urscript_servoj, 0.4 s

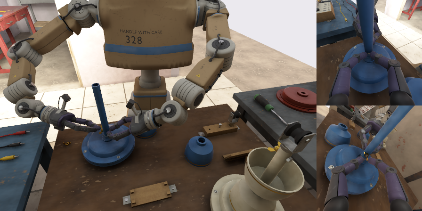R joints 42 56 -57 86 -29 41 97, 442 -195 824, 25 95 -21, 83 -10 55, 11, tips 0 -23 146, 0 4 145. L joints 79 -2 -99 45 -27 43 144, 447 -131 820, -18 -87 -45, -98 20 0, 5, tips 0 9 146, 0 -12 146. Torso joints 394. Base. Camera 889 9 1263, -79 3 -61, 4 100 1
servoj([0.7292, 0.9807, -1.0011, 1.5018, -0.5092, 0.7145, 1.6991]) # right
rq_move(233) # right
set_thumb([0.000, -0.023, 0.146]) # right
set_index([0.000, 0.004, 0.145]) # right
servoj([1.3750, -0.0418, -1.7360, 0.7876, -0.4733, 0.7520, 2.5153]) # left
rq_move(245) # left
set_thumb([0.000, 0.009, 0.146]) # left
set_index([0.000, -0.012, 0.146]) # left
set_torso([0.394])
set_base([0.000, 0.000, 0.0000])

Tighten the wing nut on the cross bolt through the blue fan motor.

servoj([0.8015, 1.0393, -1.1626, 1.5679, -0.3559, 0.7121, 0.8270]) # right
rq_move(229) # right
set_thumb([0.000, -0.025, 0.146]) # right
rq_move(255) # left
set_thumb([0.000, -0.001, 0.141]) # left
set_index([0.000, 0.005, 0.138]) # left
set_base([0.000, 0.000, -0.0001])
